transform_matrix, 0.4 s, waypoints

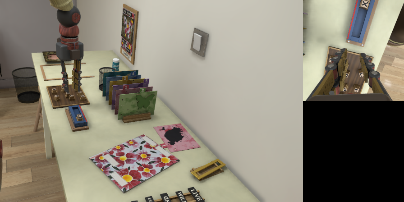R 456 234 104, 0 -1 -100, -95 -32 0, 28. Camera 297 -795 596, 41 79 -46, 91 -40 11
matrix: 0.322 -0.947 0.004 0.456 -0.947 -0.322 -0.007 0.234 0.008 -0.001 -1.000 0.104; gripper: 0.028

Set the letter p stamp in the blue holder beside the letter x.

matrix: 0.636 -0.772 0.000 0.445 -0.772 -0.636 0.000 0.369 0.000 0.000 -1.000 0.087
